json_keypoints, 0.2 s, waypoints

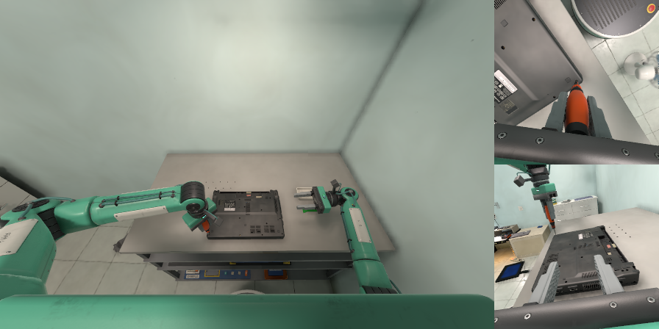R 525 -228 119, -1 99 -12, 100 1 0, 50. L 415 165 120, 0 0 -100, -71 71 0, 26. Base. Head 0 46. Camera 134 0 759, 69 0 -72, 0 -100 0
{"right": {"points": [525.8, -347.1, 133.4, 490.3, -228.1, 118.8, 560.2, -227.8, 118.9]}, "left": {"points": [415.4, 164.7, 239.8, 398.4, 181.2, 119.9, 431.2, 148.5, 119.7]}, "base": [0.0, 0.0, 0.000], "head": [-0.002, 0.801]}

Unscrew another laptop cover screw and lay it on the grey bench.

{"right": {"points": [526.2, -346.9, 133.0, 490.6, -228.0, 118.6, 560.5, -227.6, 118.6]}, "left": {"points": [414.4, 165.6, 235.1, 405.1, 168.4, 115.1, 424.4, 162.9, 115.1]}, "base": [-0.1, -0.1, 0.000]}
